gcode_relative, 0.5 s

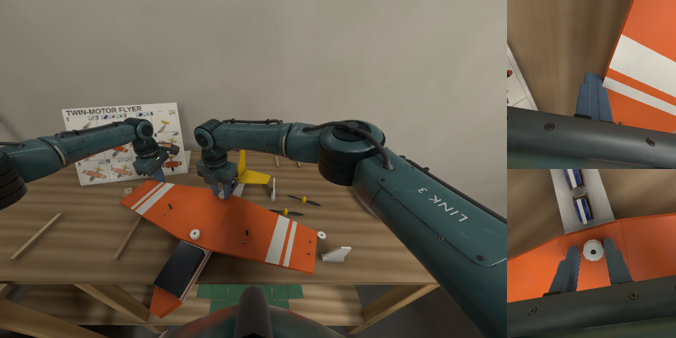R 507 102 91, 1 -1 -100, -39 -92 1, 31. L 591 338 65, 1 0 -100, -99 15 -1, 0. Base. Head 0 38. Camera 116 0 495, 79 0 -62, 0 -100 0

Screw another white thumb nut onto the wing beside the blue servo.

T1 G91 G1 X0.2 Y-0.3 Z0.0 A0.7 B-0.5 C-58.4 S17.3
T2 G91 G1 X0.0 Y0.0 Z0.0 A0.0 B0.0 C0.0 S0.5
